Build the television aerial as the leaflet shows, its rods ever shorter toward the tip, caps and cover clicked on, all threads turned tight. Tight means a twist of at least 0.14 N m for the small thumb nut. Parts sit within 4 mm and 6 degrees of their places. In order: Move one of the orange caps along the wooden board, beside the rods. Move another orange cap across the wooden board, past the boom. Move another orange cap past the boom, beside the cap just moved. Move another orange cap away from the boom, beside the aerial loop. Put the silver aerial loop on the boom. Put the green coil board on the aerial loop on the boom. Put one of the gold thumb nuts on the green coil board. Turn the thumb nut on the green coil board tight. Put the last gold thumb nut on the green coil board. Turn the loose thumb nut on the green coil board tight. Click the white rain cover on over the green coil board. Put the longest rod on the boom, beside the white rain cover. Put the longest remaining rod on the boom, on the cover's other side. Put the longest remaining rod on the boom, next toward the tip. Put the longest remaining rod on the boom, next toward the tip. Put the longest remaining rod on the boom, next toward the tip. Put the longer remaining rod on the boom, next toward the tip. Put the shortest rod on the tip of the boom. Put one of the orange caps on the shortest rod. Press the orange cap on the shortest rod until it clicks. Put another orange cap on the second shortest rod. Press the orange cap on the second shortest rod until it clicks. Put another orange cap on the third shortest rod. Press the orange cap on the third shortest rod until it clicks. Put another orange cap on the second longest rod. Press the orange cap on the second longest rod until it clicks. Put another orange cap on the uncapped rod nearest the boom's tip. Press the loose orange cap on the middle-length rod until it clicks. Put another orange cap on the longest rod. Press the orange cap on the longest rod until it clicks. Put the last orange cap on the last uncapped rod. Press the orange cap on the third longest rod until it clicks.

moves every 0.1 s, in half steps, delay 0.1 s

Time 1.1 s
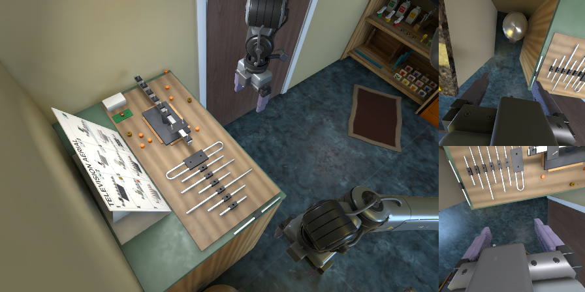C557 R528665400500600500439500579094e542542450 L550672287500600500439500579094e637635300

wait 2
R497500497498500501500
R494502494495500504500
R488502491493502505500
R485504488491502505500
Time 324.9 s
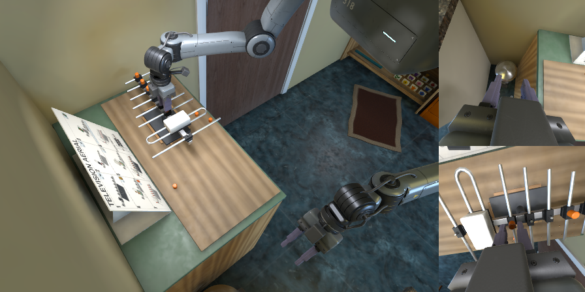C557 R455705424500600500439500579024e535645448 L553692291447577463443500582044e669639336

hold
R500500500500500500476
hold
hold
hold
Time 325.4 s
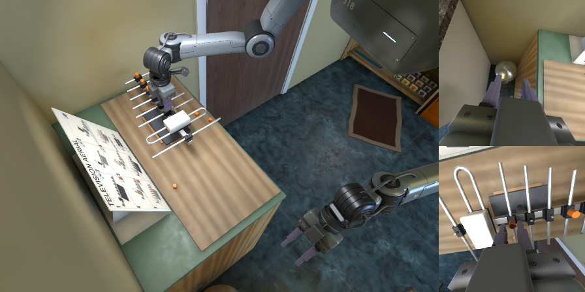C557 R455705424500600500439500579024e535645448 L553692291447577463443500582044e669639336

hold
hold
hold
hold
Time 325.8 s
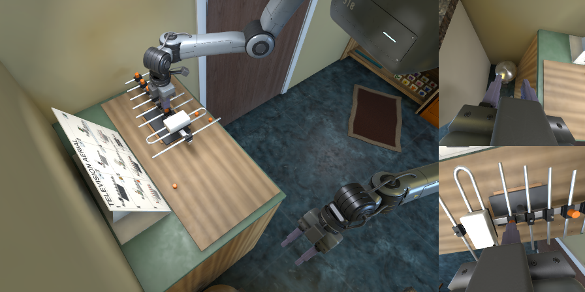C557 R455705424500600500439500579000e535645448 L553692291447577463443500582044e669639336

hold
R500504500
R500510500
R500512500
R500510500
R500506500
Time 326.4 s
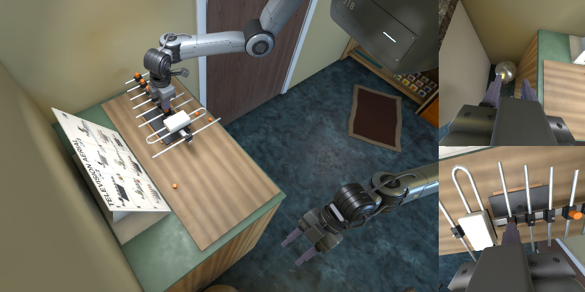C557 R455707424500600500439500579000e535645449 L553692291447577463443500582044e669639336

hold
hold
R503510501
R503516501
R503522501
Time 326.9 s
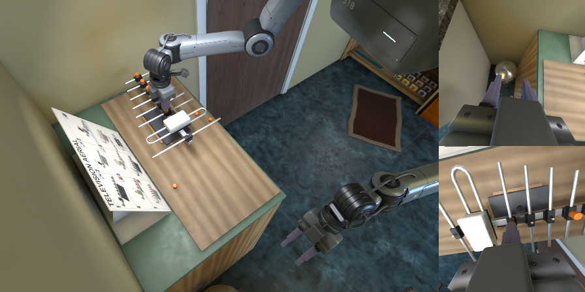C557 R455707424500600500439500579000e534645450 L553692291447577463443500582044e669639336

R503526501
hold
hold
R503520501
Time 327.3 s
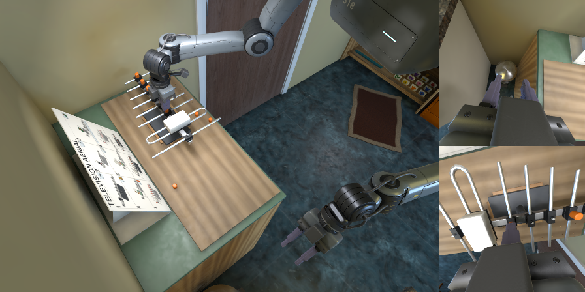C557 R455707424500600500439500579000e534645450 L553692291447577463443500582044e669639336

R503514501
R503508501
R502504499
hold
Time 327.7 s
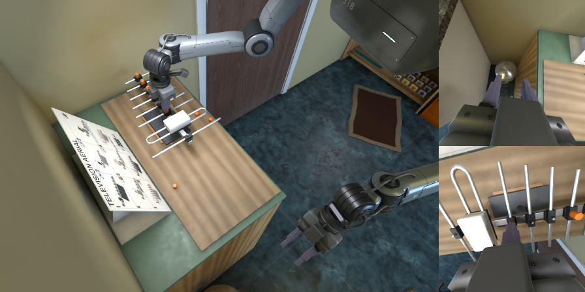C557 R455707424500600500439500579000e534645449 L553692291447577463443500582044e669639336

R500504500
hold
hold
R503490501
R507478503499500503500
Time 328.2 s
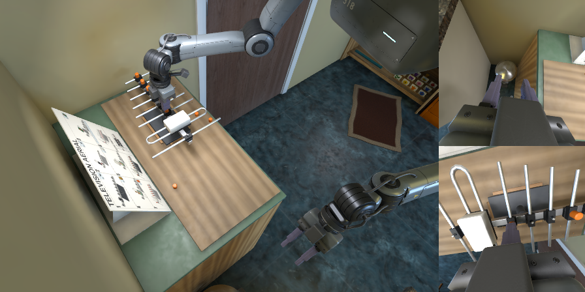C557 R455706424500600500439500579000e535645449 L553692291447577463443500582044e669639336

R520478513494500509500
R540486527488500515528
R561502542484500519500e593530518
R572514547483500525500
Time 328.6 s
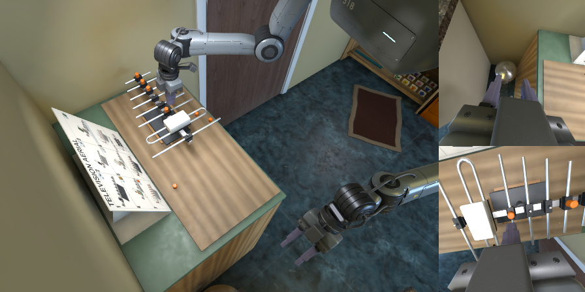C557 R463703430490599492439500579000e549650449 L553692290447577463443500582044e669639336

R575518552481500526500
R575520552478500525500
R573522549478500525500
R570526544481500526500
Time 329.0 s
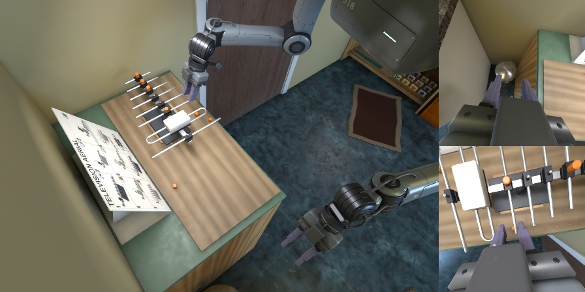C557 R480708441471593477439500579028e578651468 L553692291447577463443500582044e669639336

R553534536485500521500e600476539
R534544524490500514500
R508558505
R491568494
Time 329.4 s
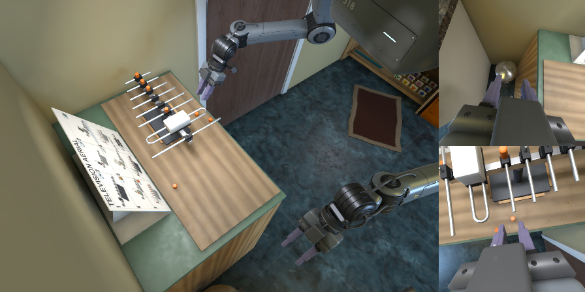C557 R488717446461587470439500579028e592648473 L554692291447577463443500582044e669639336

R484554489
R486536490
R494518494
R499506498498500501500
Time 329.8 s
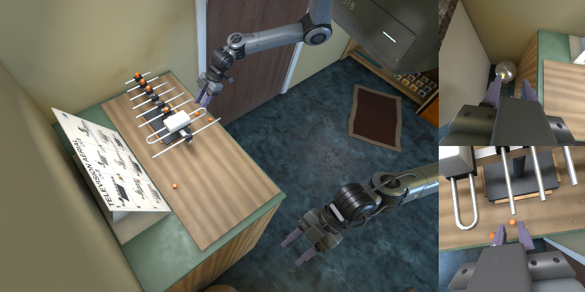C557 R485726444461587470439500579028e588649472 L553692291447577463443500582044e669639336

hold
hold
R495510496
R489522493
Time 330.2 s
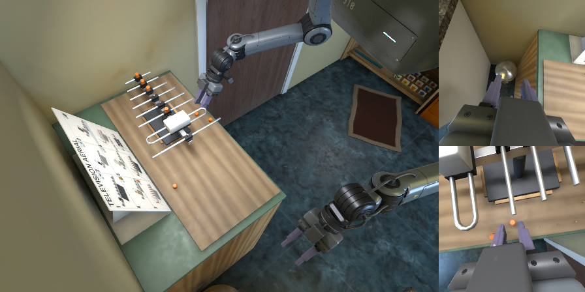C557 R485727444460587469439500579028e588649472 L553692291447577463443500582044e669639336

R484532489
R483534487
R485530488
R488524491
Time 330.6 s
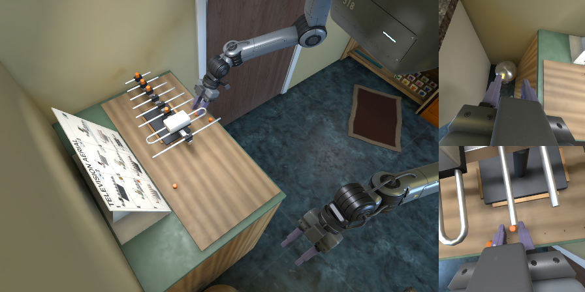C557 R481734441460586469439500579028e582650471 L553692291447577463443500582044e669639336

R495514496
hold
hold
R500500500500500500472
hold
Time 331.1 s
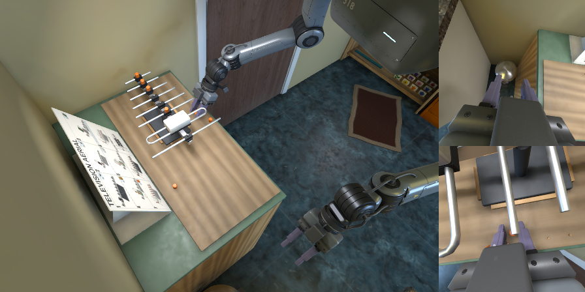C557 R480736441460587469439500579028e581651470 L553692291447577463443500582044e669639336

hold
hold
hold
hold
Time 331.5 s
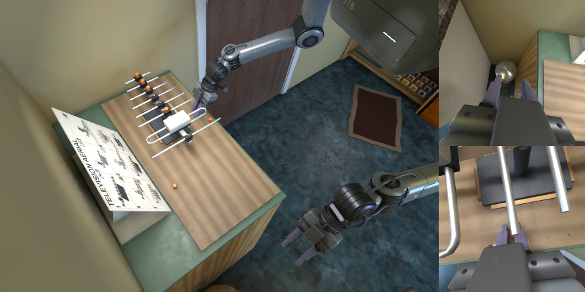C557 R480736441460586469439500579015e581651470 L553692291447577463443500582044e669639336

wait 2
R504486502
R510468508
R522444517e536492506
R531426523e547488508
